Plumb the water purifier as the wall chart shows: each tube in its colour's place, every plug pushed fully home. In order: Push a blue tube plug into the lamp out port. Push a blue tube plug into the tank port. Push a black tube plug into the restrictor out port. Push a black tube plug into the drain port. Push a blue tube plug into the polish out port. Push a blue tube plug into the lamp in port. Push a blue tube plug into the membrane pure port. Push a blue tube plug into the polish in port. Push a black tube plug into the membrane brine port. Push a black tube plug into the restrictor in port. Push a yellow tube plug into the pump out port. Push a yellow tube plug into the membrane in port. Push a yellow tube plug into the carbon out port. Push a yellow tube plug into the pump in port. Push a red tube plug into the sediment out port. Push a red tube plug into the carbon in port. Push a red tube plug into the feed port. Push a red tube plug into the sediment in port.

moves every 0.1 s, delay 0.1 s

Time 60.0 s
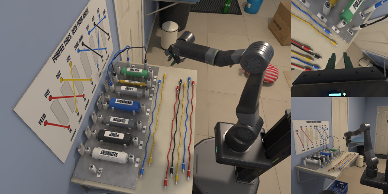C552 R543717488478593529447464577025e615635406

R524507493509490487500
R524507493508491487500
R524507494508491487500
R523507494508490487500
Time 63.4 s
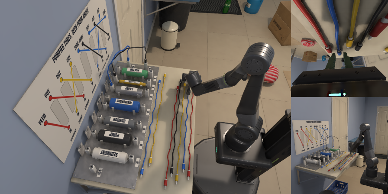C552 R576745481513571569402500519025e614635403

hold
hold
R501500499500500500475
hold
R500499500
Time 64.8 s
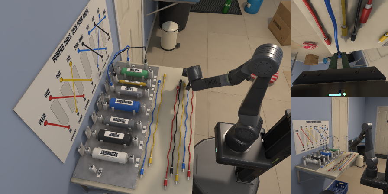C552 R575734481512576564403493525013e621632398

R477472496492511512500
R470479496491510512500
R465486496491510512500
R462491496491511512500
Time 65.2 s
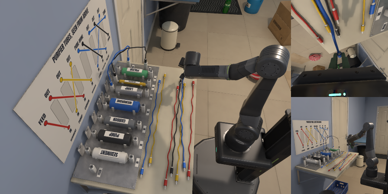C552 R565722479506585552411480542013e624631396

R461493496492511512500
R461493496492510512500
R462492496491510512500
R462492496491510513500
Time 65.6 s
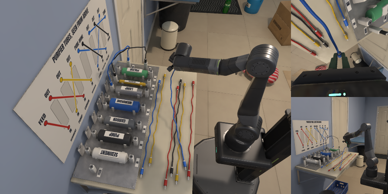C552 R548719478498591541424472559013e616633399

R461492496492510513500
R461492496492510512500
R461492497491510512500
R461493498491510513500
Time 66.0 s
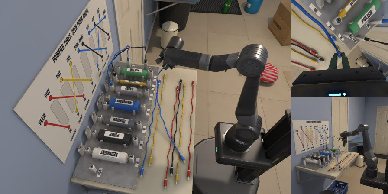C552 R531716476486594530440468573013e608636403

R461494499492511513500
R461494501492511513500
R461495503491510513500
R461497505491510513500
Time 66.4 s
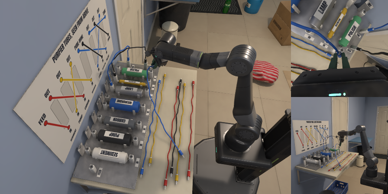C552 R513713476472594521459469586013e600640407

R461498507492510512500
R462499509492510512500
R463500511492510513500
R464501513492511513500
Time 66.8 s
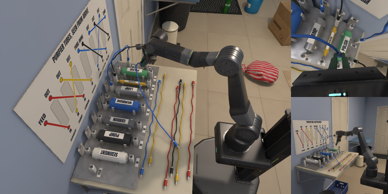C552 R495713479458590514479475594013e591646413

R464502514492511513500
R464504514492510513500
R465505514492510513500
R465506514492511513500
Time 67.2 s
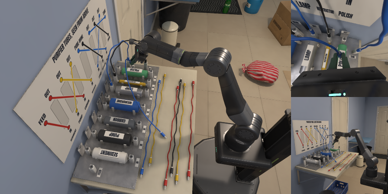C552 R478714486444582511498485599013e582654419

R467507513492510512500
R472508511493508510500
R478509509496505507500
R484509507
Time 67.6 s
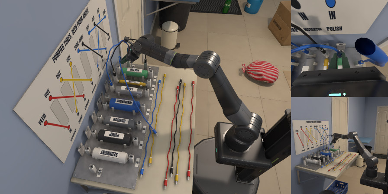C552 R464718492432573511514498599013e574663425

R490507504500501501500
R496503501
hold
hold
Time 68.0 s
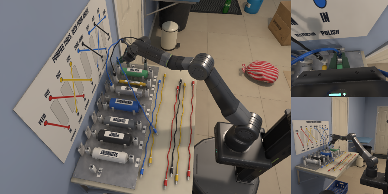C552 R458721494430571512517500599013e570668427

hold
hold
R501499499
hold
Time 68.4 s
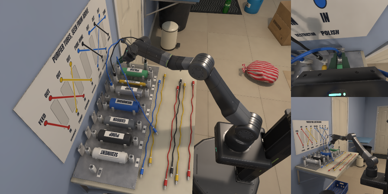C552 R459721494430571512517500599013e570668427

hold
hold
hold
hold
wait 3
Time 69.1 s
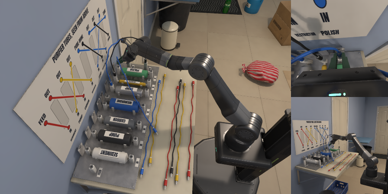C552 R459721494430571512517500599013e570668427

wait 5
R501502498499501501500
R500506498498502502500
R500508499
R501510499
R501512499
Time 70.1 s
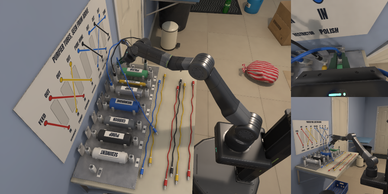C552 R458724494429570512518502598013e570668427

R500513499
R500516499
R500516499
R499515499499500499500
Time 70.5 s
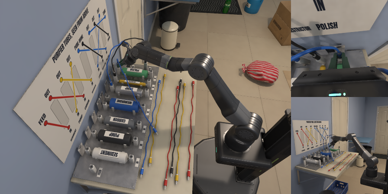C552 R458727494428569512518501598013e570668428

hold
hold
hold
R501505499
R502501499499500498512
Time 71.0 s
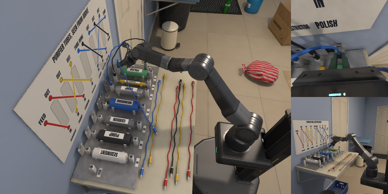C552 R458729494428568513518501598013e570669428

R502500499
hold
hold
R503496498
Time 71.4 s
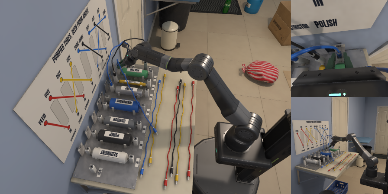C552 R458729494429569512518502598025e570669428

R512490496
R522485492500500499500
R533482486497503495500
R541483480493506490500
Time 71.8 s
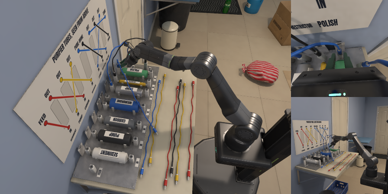C552 R463726493429570512519502598025e574664426

R544486475492508488500
R544490471492509487500
R541493464491509486500
R537496459491508486500
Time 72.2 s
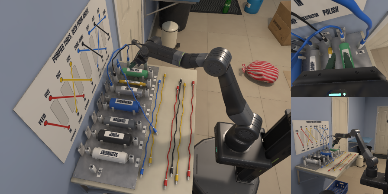C552 R482720483443581511530509595025e585651418

R531499455491508486500
R526501451491509486500
R521503449491509486500
R517504447491509486500
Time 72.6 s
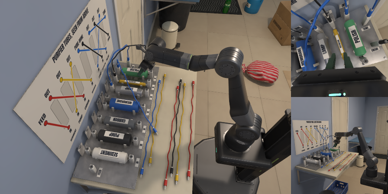C552 R495719464461592505545514588025e592644408

R516505447491509486500
R515505446491508487500
R514505446490508487500
R514504446490509486500
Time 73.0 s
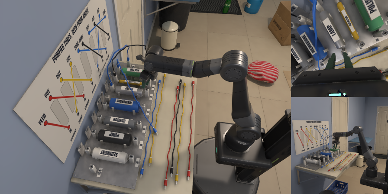C552 R502722441480598497559515580025e593642400

R514504446491509486500
R514504446491508487500
R515504446490508487500
R514504446490509486500
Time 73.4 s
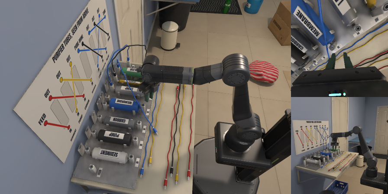C552 R508724418499599484571512569025e593641394

R513507446491509486500
R513510448491508487500
R512514455491508488500
R509518464492507490500
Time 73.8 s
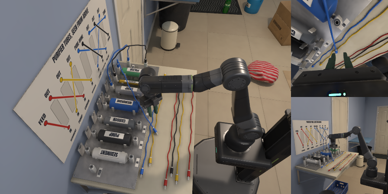C552 R514727395515594471581505558025e591642389

R506521477495505493500
R503518488497503496500
R502511495498501498500
hold
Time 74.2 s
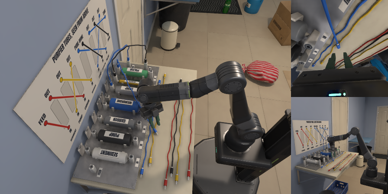C552 R516735384523590462586500551025e586645387

R501500500
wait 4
R501500501
hold
hold
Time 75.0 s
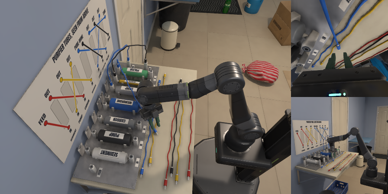C552 R516737384523589461586500551025e585645388

hold
R500507500500498500500
R500515500501496501500
R500516500
R501513500500499500500
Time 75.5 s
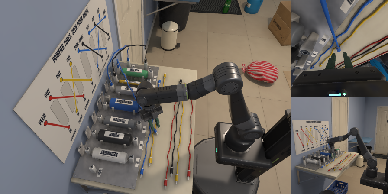C552 R516740384524589462584500553025e584646387

R501510500
R500507500
R501503500
R501501500
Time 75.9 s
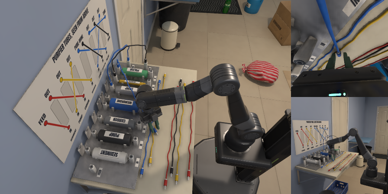C552 R516745384524589462584500554025e581648387

hold
R501499500500499500475
R501499500
hold
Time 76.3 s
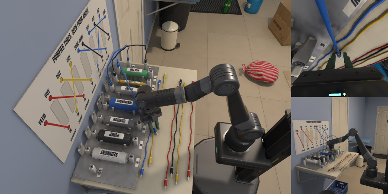C552 R516745384525589463584500555025e581648387

hold
R501498501
R501487501501500502500
R500474502504500504500
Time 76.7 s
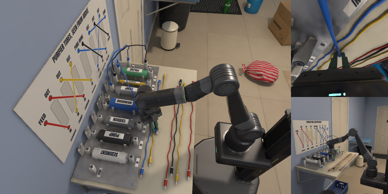C552 R516745384525589463584500555013e581648387

R500467504508498507500
R499467507512497510500
R499467510513496512500
R499468515513496512500
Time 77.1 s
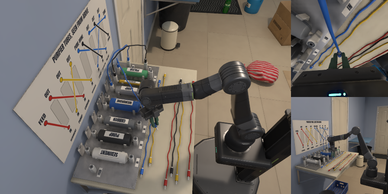C552 R515732386516595474582502557013e591642385

R499475523514497512500
R500482530514497512500
R501488534514496512500
R501491537514496512500
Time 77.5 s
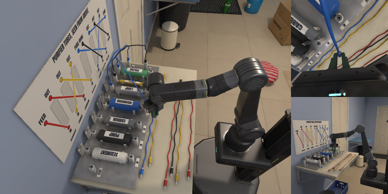C552 R515721395499600494578504562013e603636384

R501493538514497512500
R501493538514497512500
R501493538514497512500
R500493537514496512500
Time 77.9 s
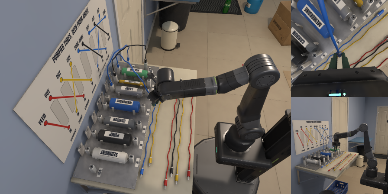C552 R515718412481597514574505567013e612633386

R499494537514496513500
R497495538514497513500
R492496537514497512500
R487499534514497512500
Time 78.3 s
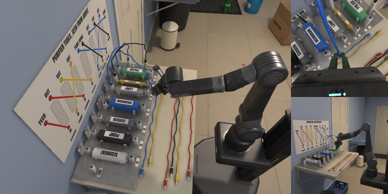C552 R514715428463587532569503572013e619632387

R484505530513497511500
R484510524510497510500
R488513516506498506500
R493513510
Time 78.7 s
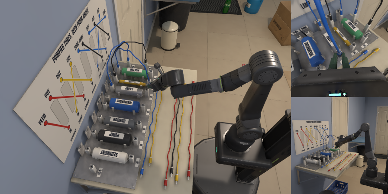C552 R508717442448573545565500576013e615633390

R496508505
R499503503
hold
hold
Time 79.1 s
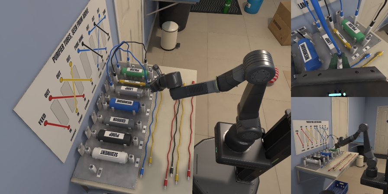C552 R505721444447571546565500576013e611634391

hold
R500503500502500502500
R500508500503499502500
R500509499
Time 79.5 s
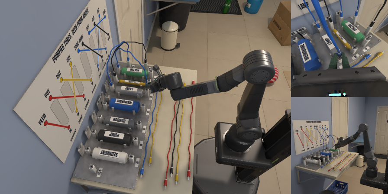C552 R505722445446569547565499576013e611634391

R500507499
R501507499
R501506500
R501503500
